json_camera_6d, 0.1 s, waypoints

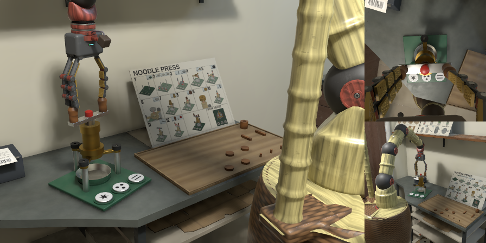R -263 -66 1031, -3 94 35, 57 -27 77, 101. Base. Camera 1372, 1 -94 -35
{"arm": {"position": [-0.263, -0.066, 1.031], "rotation": [-0.821, -0.219, 0.527, 0.570, -0.274, 0.775], "gripper": 0.101}, "base": [0.000, 0.000, 0.000]}

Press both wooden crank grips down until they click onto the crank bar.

{"arm": {"position": [-0.260, -0.038, 1.039], "rotation": [-0.821, -0.206, 0.532, 0.570, -0.268, 0.777], "gripper": 0.093}, "base": [0.000, 0.000, -0.001]}
